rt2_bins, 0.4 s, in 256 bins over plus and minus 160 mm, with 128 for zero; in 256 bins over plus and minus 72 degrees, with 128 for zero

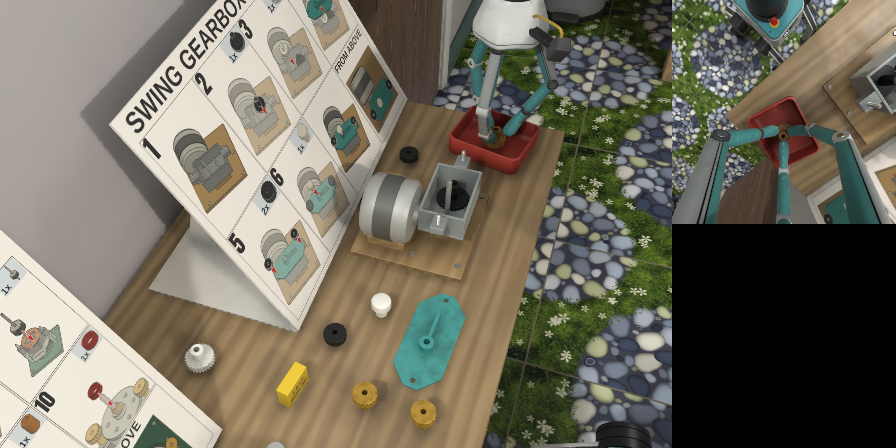R 375 -298 34, 0 0 -100, 98 21 0, 16, tips 0 -16 199, 12 6 199, -13 7 199. Camera 371 425 648, 21 -63 -75, -97 -24 -6

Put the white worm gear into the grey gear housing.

0 130 152 175 128 128 127 225 128 127 128 129 129 128 127 129 128
